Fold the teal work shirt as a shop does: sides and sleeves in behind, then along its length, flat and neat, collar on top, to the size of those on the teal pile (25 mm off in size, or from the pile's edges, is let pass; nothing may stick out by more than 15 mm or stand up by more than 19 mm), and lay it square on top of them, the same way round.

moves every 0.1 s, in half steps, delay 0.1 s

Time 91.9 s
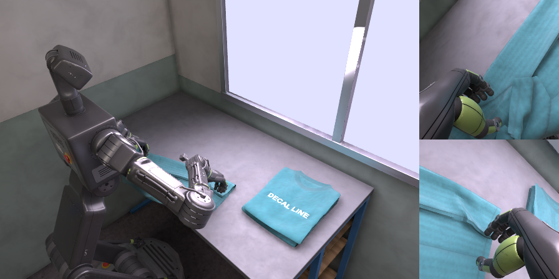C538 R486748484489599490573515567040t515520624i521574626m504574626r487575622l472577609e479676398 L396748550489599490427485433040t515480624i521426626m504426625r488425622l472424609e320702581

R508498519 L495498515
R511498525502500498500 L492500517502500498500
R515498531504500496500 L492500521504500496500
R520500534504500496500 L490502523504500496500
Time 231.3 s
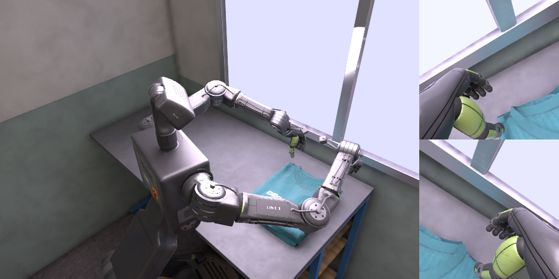C538 R619730484487599507570504571060t515510624i521584625m504584625r487584622l472587609e564695403 L583730520507599487430496429059t515490625i521416626m504416626r487416622l472414609e496664546

R489482491 L487484491
R487482491 L487484491502500498500
R485482491502500498500 L487482489
R487482489 L487482489
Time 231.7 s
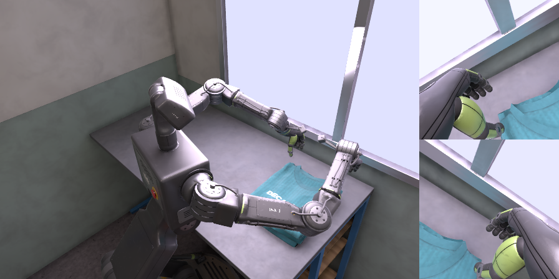C538 R617726482488599508570503571060t515510624i521584625m504584625r487584622l472587609e564695400 L580726518508599488430497429059t514490625i521416626m504416626r487416622l472414609e495661547

R487484487 L487484489502500498500
R485482487502500500500 L485484487
R485484489 L485484487
R485486489502498498500 L487486489
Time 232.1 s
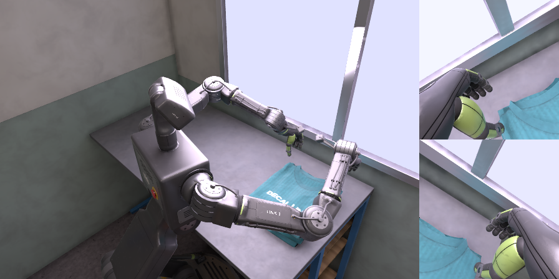C538 R614723479489599509570501571060t515510624i521584625m504584625r487584622l472587609e564694395 L578723515509599489430499429059t515490625i521416626m504416626r487416622l472414609e494659547

R487486491 L487490491502500500500
R491490493 L489492493
R493492495 L491492495
hold
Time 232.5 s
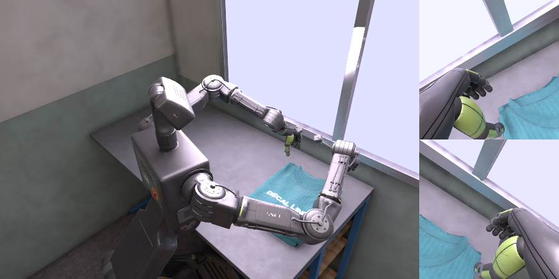C538 R613721477490599510570500572060t515510624i521584625m504584625r487584622l472587609e564694392 L576721513510599490430500429059t515490625i521416626m504416626r487416622l472414609e494658547

R496496500
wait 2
Lt503500500i500498500m500499500
Lt526486500i500489499m500491501r500497500l500499500
Lt549463489i502466491m500476502r499485500l498494498
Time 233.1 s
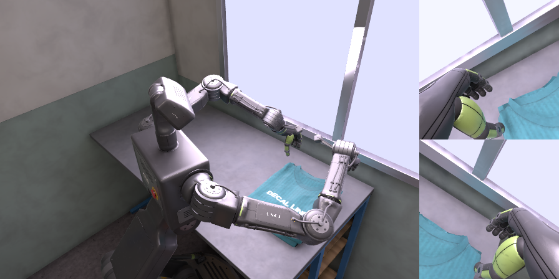C538 R612721477490599510570500572060t515510624i521584625m504584625r487584622l472587609e564694392 L576721513509599490430500429059t517490625i521415626m504415626r487416622l472413609e494657547

Lt551440471i504455482m500447488r497463493l494483493
Lt524430457i504458476m501445478r496455485l491475486
Lt491439459i503479485m501462478r496460478l491472479
Lt483464474i501491492m501484487r498482488
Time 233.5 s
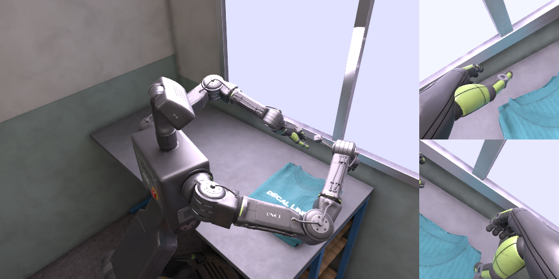C538 R612721477490599510570500572060t515510624i521584625m504584625r487584622l472587609e564694392 L576721513509599490430500429050t574432599i525369609m504364617r485379616l466397602e494657547

Lt488487492i501494493m500494494r499490491l497491491
Lt493497500m500497497r500494494l499497496
Rt503501501i500502500
Rt525514500i501515498m500508501r500503500 Li500499499r500498498
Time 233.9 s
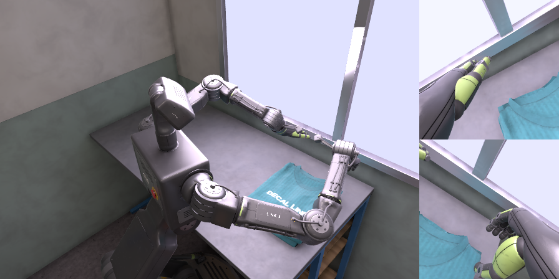C538 R612721477490599510570500572060t515510624i521584625m504584625r487584622l472587609e564694392 L576721513509599490430500429030t557397575i527357597m504347602r482356598l460378586e494657547

Rt549538490i503531492m500527501r499515499l498505498
Rt551560472i504546480m500549492r498533495l495514494
Rt525570457i504538480m501552481r496548483l490528484
Rt492560459i503525481m501538478r497539481l491527482
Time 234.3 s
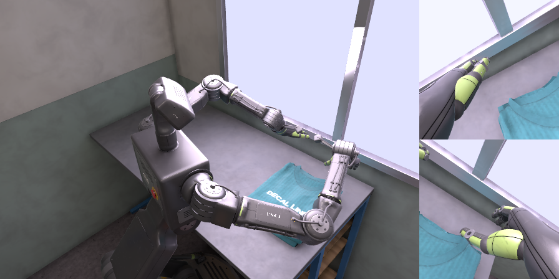C538 R612721477490599510570500572054t571556607i524625613m504624623r486610620l469597606e564694392 L576721513509599490430500429029t555396575i527357597m504347602r483355598l460377585e494657547

Rt483535475i502511489r498524483l493520482
Rt488514491i501506493m500508492
Rt493504499r499505494
R496498498500500498500e499496494 L496500498500500498500
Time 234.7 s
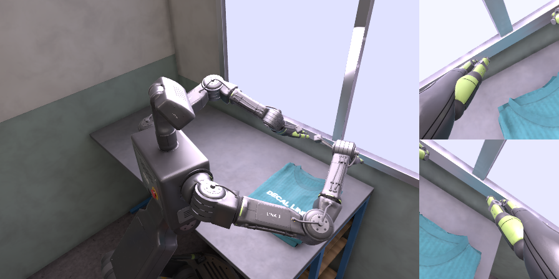C538 R612721477490599510570500572030t558603575i527643597m504652603r483643600l460622586e564694392 L576721513509599490430500429029t555396575i527357597m504347602r483355598l460377585e494657547

R494502497502498496500t498501500 L494502497504504498500
R489504493503494494500t499501499 L489506495508508497500
R487510489505490491500 L485510491510510495500
R484514486507486489500t501500500 L483516490511512493500
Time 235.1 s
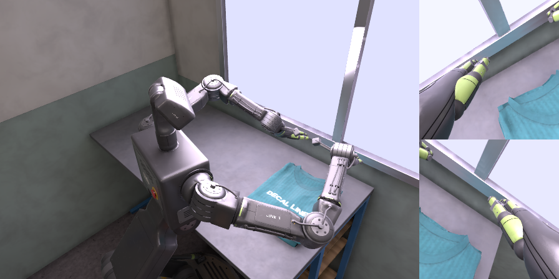C538 R611722476493599511567496574030t556604575i527643597m504653602r482644597l460622585e563694389 L575722512511599494427504432029t555396575i527357597m504347602r483355598l460377585e493657547

R482520484509484485500t501500500 L480520486513516491500e500500500
R482522482511484485500 L478524484515516490500
R482522480511484485500t501500500 L478524486515516490500
R484524482511484487500t499500500 L479526488513516491500
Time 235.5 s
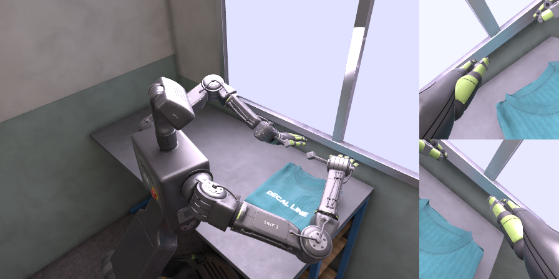C538 R608727472502598518557484581030t556604574i527643597m504653602r482644597l460622585e560698380 L571727509518598502420516442029t555396575i527357597m504347602r483355598l460377585e493657548

R484526484511484489500t499500500 L481526488513514489500
R484524486511486489500t499500500 L481526490511514491500
R486524485509488489500t501500500 L483526490509514491500
R486526485509488491500t498501500 L483526490509512491500e501532508
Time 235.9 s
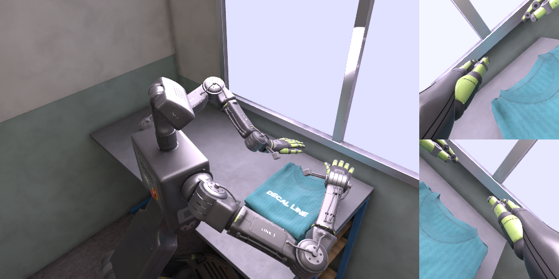C538 R606732469508596525547474584030t557603574i527643596m504653602r482644597l460622585e555702371 L568732506525596508416526452029t555396575i527357597m504347602r483355598l460377585e493660548

R487526487509490493500t499501500 L483528490509510491500e503542506
R489526489507492493500 L485528493509508493500
R489526489507492493500 L487528495507508493500
R491526491507492493500t501499500 L489526493505508493500
